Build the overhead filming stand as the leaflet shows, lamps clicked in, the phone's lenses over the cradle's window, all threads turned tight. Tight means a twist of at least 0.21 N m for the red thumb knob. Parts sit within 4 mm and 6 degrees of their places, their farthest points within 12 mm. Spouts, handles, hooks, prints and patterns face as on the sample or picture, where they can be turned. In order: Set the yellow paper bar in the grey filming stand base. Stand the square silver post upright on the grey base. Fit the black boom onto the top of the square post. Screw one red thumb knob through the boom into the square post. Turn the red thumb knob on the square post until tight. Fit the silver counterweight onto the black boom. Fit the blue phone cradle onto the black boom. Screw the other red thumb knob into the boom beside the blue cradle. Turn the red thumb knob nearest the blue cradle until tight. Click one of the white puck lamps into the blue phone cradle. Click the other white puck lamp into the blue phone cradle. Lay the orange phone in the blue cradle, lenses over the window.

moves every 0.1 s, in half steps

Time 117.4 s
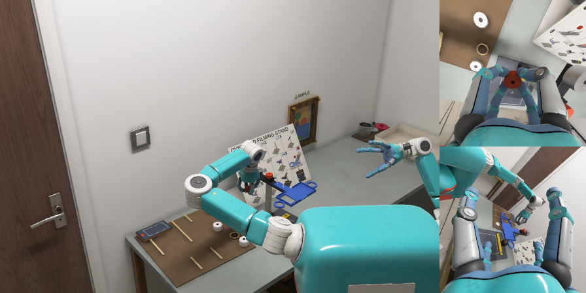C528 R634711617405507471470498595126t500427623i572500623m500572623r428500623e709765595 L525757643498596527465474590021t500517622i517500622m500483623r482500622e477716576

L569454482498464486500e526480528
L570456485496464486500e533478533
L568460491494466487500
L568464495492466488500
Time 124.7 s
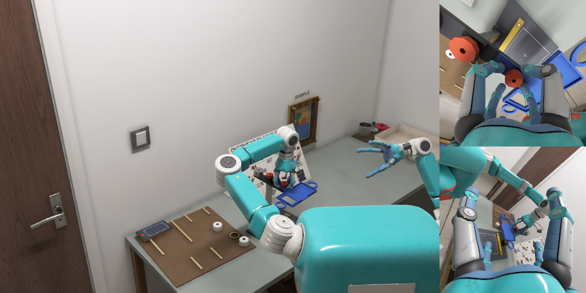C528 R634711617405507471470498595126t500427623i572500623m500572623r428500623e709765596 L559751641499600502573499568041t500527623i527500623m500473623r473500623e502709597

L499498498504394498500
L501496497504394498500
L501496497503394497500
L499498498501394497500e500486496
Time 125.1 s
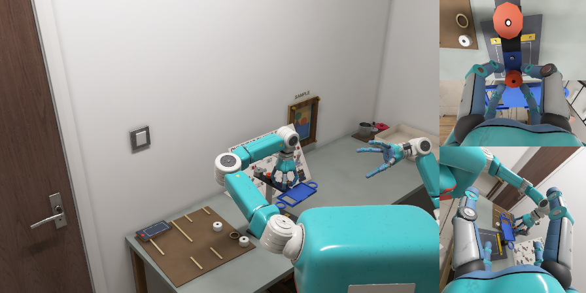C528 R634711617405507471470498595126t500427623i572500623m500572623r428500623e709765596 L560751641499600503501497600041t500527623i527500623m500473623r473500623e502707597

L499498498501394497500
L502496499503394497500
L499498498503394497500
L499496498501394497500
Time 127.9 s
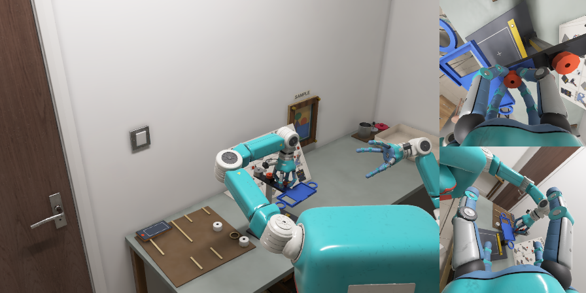C528 R634711617405507471470498595126t500427623i572500623m500572623r428500623e709765595 L560751641499600502415498553022t500517622i518500623m500482623r483500623e503704596

L499500498499606503500t500475481i464500470m500537469r537500469
L499498498497608503500t500474481i463500469m500538468r538500468
L499498498497608503500i463500468m500539466r539500466
L499498498499608503500t500472479i461500465m500541463r540500463
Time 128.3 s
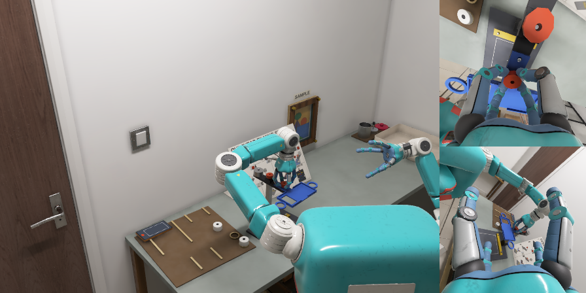C528 R634711617405507471470498595126t500427623i572500623m500572623r428500623e709765595 L560752641499600502480498598021t500517622i517500622m500482623r483500622e502707597

L499498498499608503500t500471478i460500463m500541461r541500461
L499498498498606501500t500471477i460500462m500542460r541500460
L501498497498608501500
L501498497499608503500e501504502
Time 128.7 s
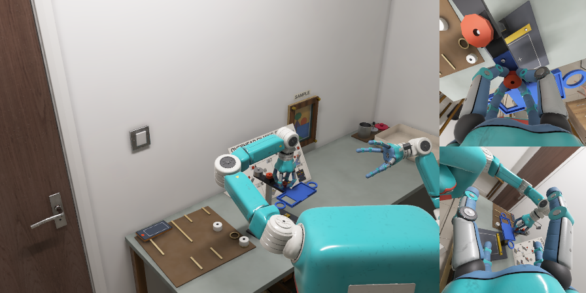C528 R634711617405507471470498595126t500427623i572500623m500572623r428500623e709765595 L560752641500600502558498581021t500516621i517500622m500482622r483500622e502709597

L501498497499606503500
L499498498499608503500
L499498498499608503500
L499498498499608503500
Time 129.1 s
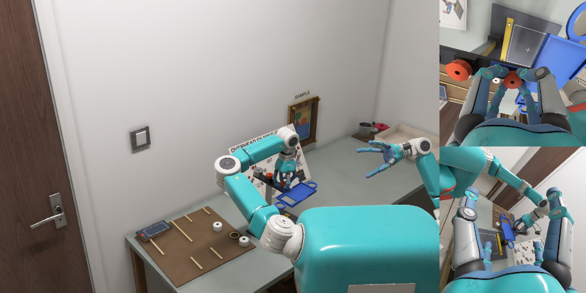C528 R634711617405507471470498595126t500427623i572500623m500572623r428500623e709765595 L560752641499600503599500513021t500516621i517500622m500482622r483500622e502711598

L500498500497608503500
L500498500497606503500
L501498497498606501500
L500498496498606501500
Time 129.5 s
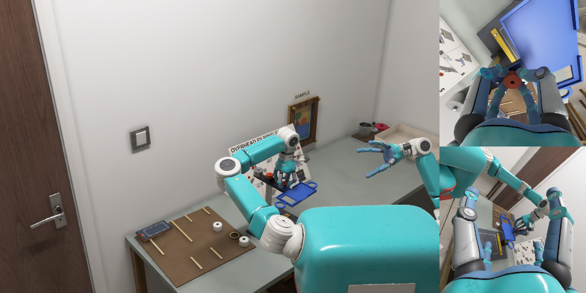C528 R634711617405507471470498595126t500427623i572500623m500572623r428500623e709765595 L560752641499600503578502437021t500516621i517500622m500482622r483500622e502713598

L499498498497608503500
L500498500497608503500
L500498500498608501500
L501498497496608502500
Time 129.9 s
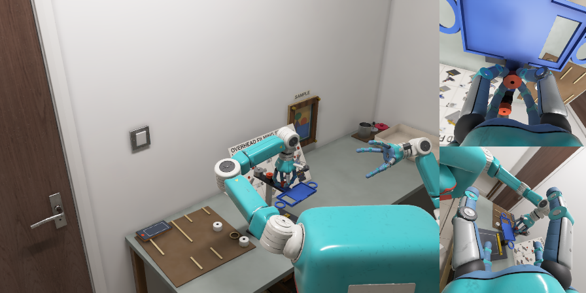C528 R634711617405507471470498595126t500427623i572500623m500572623r428500623e709765595 L560752641499600503507503400021t500516621i517500622m500482622r483500622e502715599

L500498496497608503500
L501498497499604503500
L499498498498590501500
L499498498498568501500
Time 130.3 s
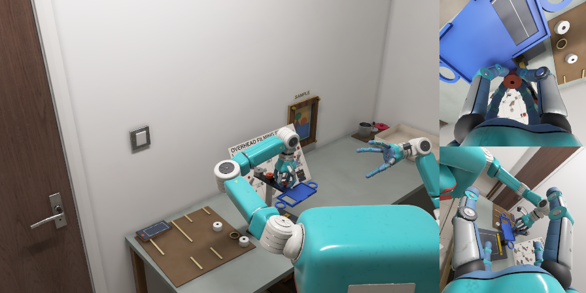C528 R634711617405507471470498595126t500427623i572500623m500572623r428500623e709765595 L560752641500600503437502423021t500516621i517500622m500482622r483500622e502716599

L499498498498538501500
hold
hold
hold
hold
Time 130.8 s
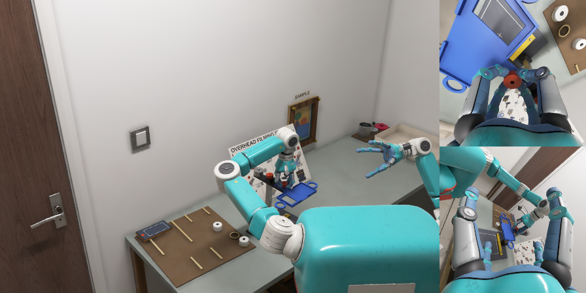C528 R634711617405507471470498595126t500427623i572500623m500572623r428500623e709765595 L560752641500600503425501434021t500516621i517500622m500482622r483500622e502717599

hold
hold
Lt500471478i460500463m500542459
L499500498
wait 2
L499498498500498500500t500477485i466500475m500536472r535500473
L499496498500496500500t500492496i486500494m500515493r514500493
L499494498500494500500t500501500i501500500m500499500r499500500
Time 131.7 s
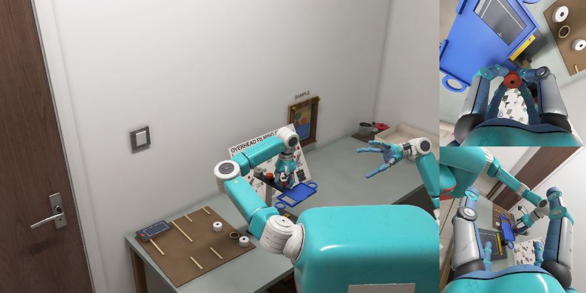C528 R634711617405507471470498595126t500427623i572500623m500572623r428500623e709765595 L560752641500600503426502433022t500517622i518500623m500482623r482500623e502716599

L500494500500490500500t500502500i502500500m500498500r498500500
L500496500500470500500t500503500i502500500m500498500r498500500
L501496497502444499500t500503500i503500500m500497500r497500500e499492498
L501496497502418499500t500507501i507500500m500493500r492500500
